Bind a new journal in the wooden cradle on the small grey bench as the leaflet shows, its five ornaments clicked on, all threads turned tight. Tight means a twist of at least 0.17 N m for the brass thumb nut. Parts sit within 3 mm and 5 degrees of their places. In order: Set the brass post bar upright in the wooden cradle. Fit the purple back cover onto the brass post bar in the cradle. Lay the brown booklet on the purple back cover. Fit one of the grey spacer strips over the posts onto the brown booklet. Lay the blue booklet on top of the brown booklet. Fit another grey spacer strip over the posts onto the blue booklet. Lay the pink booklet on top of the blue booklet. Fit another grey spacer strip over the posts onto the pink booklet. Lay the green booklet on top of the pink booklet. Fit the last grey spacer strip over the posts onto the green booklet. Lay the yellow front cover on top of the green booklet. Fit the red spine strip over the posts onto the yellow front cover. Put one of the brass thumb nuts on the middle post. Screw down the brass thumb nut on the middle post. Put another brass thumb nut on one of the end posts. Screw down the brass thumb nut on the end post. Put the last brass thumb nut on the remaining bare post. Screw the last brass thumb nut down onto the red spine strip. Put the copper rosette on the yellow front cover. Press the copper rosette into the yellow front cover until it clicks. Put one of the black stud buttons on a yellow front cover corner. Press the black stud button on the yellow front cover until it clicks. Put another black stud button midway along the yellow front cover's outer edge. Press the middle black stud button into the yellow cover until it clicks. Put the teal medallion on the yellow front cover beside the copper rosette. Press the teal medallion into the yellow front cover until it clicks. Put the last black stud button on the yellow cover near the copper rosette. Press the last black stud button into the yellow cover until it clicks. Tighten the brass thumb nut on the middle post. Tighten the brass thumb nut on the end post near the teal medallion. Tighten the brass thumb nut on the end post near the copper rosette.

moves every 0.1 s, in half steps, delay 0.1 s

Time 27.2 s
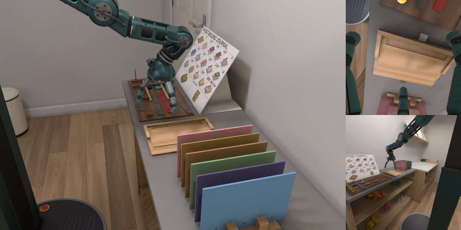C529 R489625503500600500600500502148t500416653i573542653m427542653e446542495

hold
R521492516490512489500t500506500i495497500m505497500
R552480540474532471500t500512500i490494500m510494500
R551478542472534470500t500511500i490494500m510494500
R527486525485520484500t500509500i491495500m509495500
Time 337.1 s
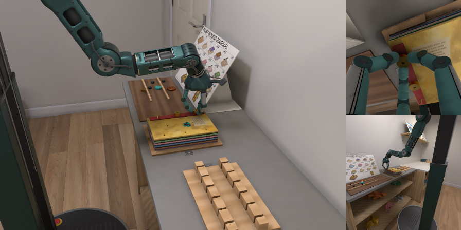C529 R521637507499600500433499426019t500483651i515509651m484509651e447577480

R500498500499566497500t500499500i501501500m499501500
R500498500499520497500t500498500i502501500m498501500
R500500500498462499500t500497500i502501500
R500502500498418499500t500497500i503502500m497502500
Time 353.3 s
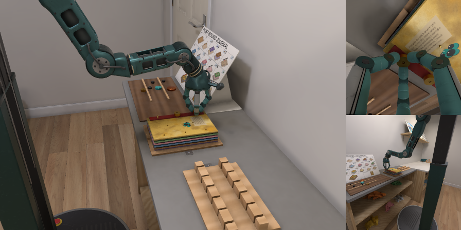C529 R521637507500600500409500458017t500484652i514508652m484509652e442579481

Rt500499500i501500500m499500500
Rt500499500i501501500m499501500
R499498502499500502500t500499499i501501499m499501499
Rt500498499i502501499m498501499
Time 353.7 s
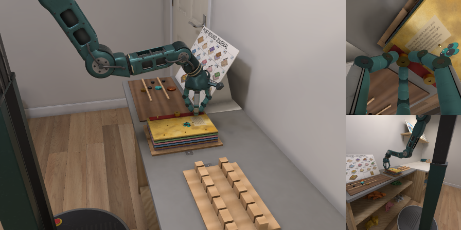C529 R521637507500600500409500458022t500481653i516510653m482510653e442580481

R500500500t500494499i506503499m495503499
Rt500493500i506504500
Rt500495500i504502500m497502500
Ri502501501
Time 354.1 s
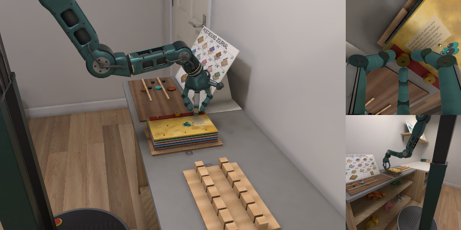C529 R521637507499600500409499458034t500475652i522513652m478512652e442579481

hold
hold
R500500500500458500500
R500500500501414498500i499499500
R503498499501390498500t500506501i494497500m505497501
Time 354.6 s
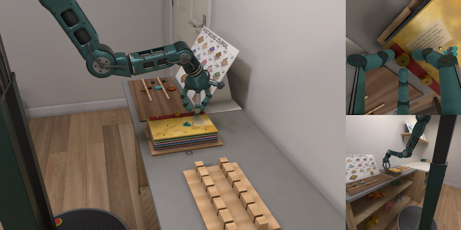C529 R521637507499600499419499441035t500474652i523513653m478513652e442579481

R504500500501384498500t500511501i490494500m509495501
R504500502501412498500t500504500i497498499m503498499
R502498501503458499500t500510495i486492493m514492493
R500498500t500518490i477487485m524486485
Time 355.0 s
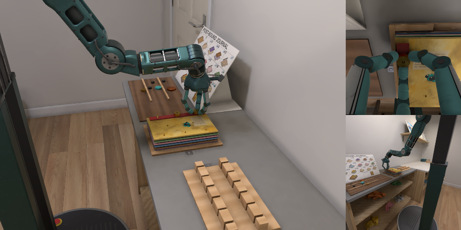C529 R521637507501600500474500404022t500481653i517510652m483510653e451575479

R500498500500502500500t500525485i468482476m532482476
R500498500498536499500t500527483i466480472m534480472
R498498499499582502500m535480471
R498496499500610500500i467481473
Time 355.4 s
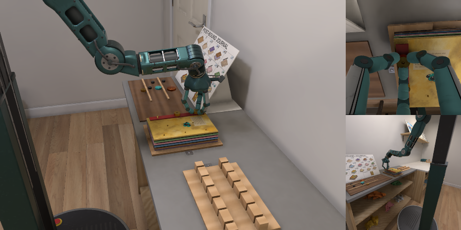C529 R521637507500600500459500409017t500484651i514508651m484509651e450576479

R498496499501614498500
R498496499501592498500
R499496502501550498500
hold
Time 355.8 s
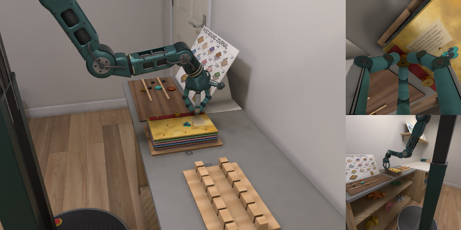C529 R521637506499600500411500455016t500484651i514508651m484509651e442579481

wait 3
Rt500521488i472484480m530483478
Rt500508496i488494494m513493494
Rt500499500i500500501m500500501
Rt500499500i501500500m499500500
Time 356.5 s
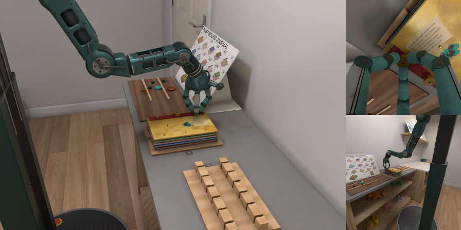C529 R521637507500600500410500457017t500484651i514508651m484509652e442579481

Rt500499500i501501499m499501499
R498500499t500498500i501501499m499501499
R498500499t500495500i504502499m497502499
Rt500494501i505503500m496502500
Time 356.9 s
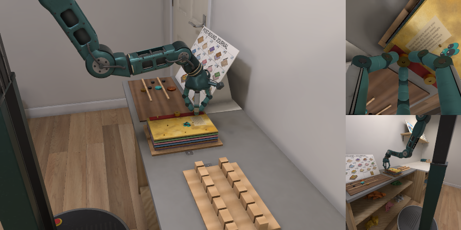C529 R521637507500600500409500458023t500481651i517510652m481511652e442579481

Rt500495501i505503501
Rt500497501
hold
hold
R500500500500458500500t500499500
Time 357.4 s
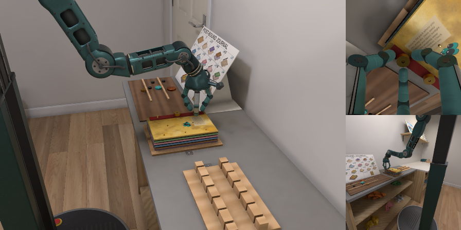C529 R521637507500600500409500458034t500475652i522513652m478513652e442580481

R500502500499414502500t500500501i499500500
R503500499500390500500t500506500i495497500m505497500
R502500501500382500500t500511500i491495500m509495500
R502500501501412498500t500506497i493496497m507496497
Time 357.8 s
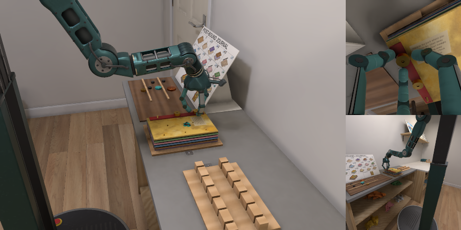C529 R521637507499600499440499420032t500476653i521512652m479512652e446578480

R502498501503458499500t500514492i481489489m519489489
Rt500523485i471483478m529483478
R500498500500502500500t500527484i468481474m533481474
R498496499500538500500
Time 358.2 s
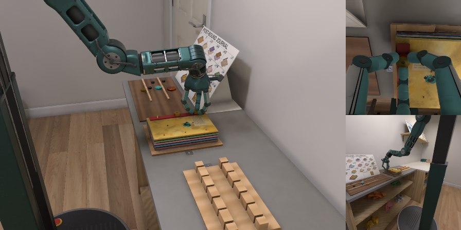C529 R521637507500600500476500403018t500483650i514508650m485509651e452575479

R498496499500584500500i469482475m533481474
R498496499500610500500
R496496500500614500500
R497496501501592498500
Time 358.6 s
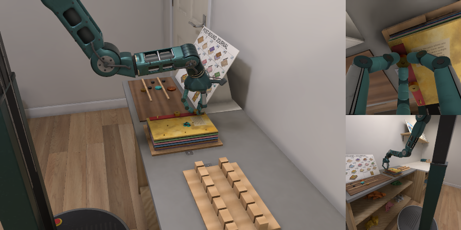C529 R521637507499600500434499425017t500484650i514508650m484509651e445578480

R499496502499550497500
R499496502499518497500
hold
hold
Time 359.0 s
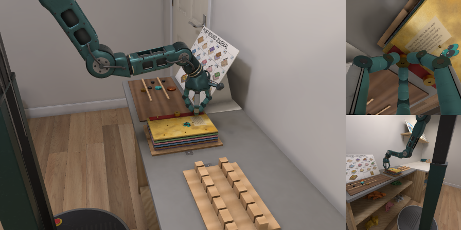C529 R521637506500600500410500457017t500484650i514508650m484509651e442579481

Rt500514493i481490489m520488488
Rt500501499i498499499m502499499
Rt500499500i501500500m499500500
Rt500499500i501500500
Rt500499499i501500499m499501499
